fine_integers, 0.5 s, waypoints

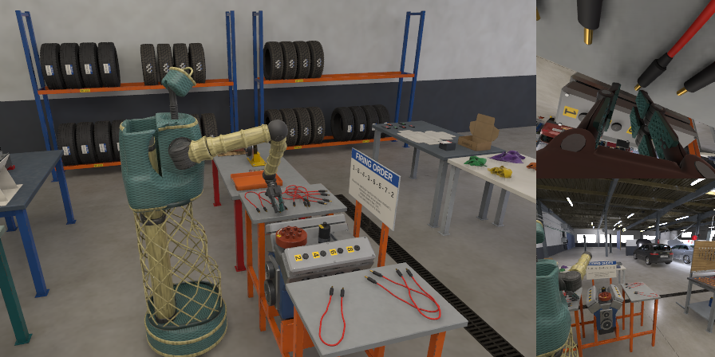R 634 -154 40, 12 -61 -79, 98 19 0, 28. Base. Camera -33 -2282 1128, 25 90 -37, 96 -27 -1
63354,-15431,4003,16335,19839,-5662,2843,0,0,0

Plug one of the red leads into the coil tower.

65534,-10482,8018,15625,15457,-9589,2933,-4,0,-1
